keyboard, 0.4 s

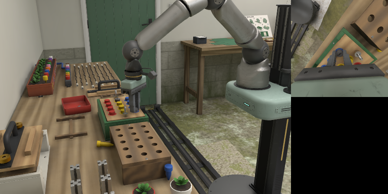R -52 398 1012, 0 100 0, -50 0 -87, 22. Camera 486, -1 33 94, 100 3 0

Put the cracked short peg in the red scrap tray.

> a1 r24 w1 x4
